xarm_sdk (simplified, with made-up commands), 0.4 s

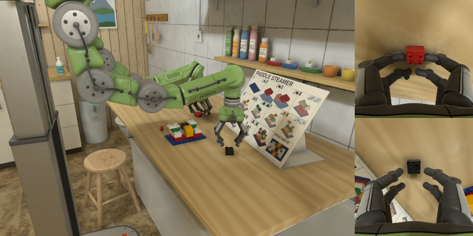R 579 -174 904, 0 1 -100, -93 37 0, 42, tips 19 -29 147, 18 29 147, -18 29 146, -18 -29 146. L 623 232 869, 19 12 -97, -52 85 0, 31, tips 19 26 131, 18 -22 130, -18 -11 131, -18 11 131. Base. Camera 132 -988 1360, 26 89 -36, 96 -29 -2
right.set_servo_cartesian([579.5, -173.6, 904.4, 179.9, 0.3, -111.6])
right.set_gripper_position(286)
right.move_thumb(18.6, -29.2, 146.6)
right.move_index(18.4, 29.2, 146.7)
right.move_middle(-18.4, 28.7, 146.5)
right.move_ring(-18.4, -28.9, 146.4)
left.set_servo_cartesian([623.0, 231.6, 869.0, 179.9, 13.1, -148.5])
left.set_gripper_position(212)
left.move_thumb(18.5, 25.6, 130.6)
left.move_index(18.4, -21.9, 130.1)
left.move_middle(-18.4, -10.9, 130.7)
left.move_ring(-18.4, 10.9, 130.7)
base.move(0.0, 0.0, 0.0)

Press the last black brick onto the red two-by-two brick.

right.set_servo_cartesian([579.5, -173.6, 904.3, 179.9, 0.3, -111.6])
right.move_thumb(18.6, -29.9, 146.6)
right.move_index(18.4, 29.1, 146.7)
right.move_middle(-18.4, 28.9, 146.5)
right.move_ring(-18.4, -28.9, 146.3)
left.set_servo_cartesian([623.0, 231.6, 869.1, 179.9, 13.1, -148.5])
left.set_gripper_position(150)
left.move_thumb(18.5, 16.6, 128.6)
left.move_index(18.4, -15.9, 128.1)
left.move_middle(-18.4, -3.1, 127.7)
left.move_ring(-18.4, 3.1, 127.7)
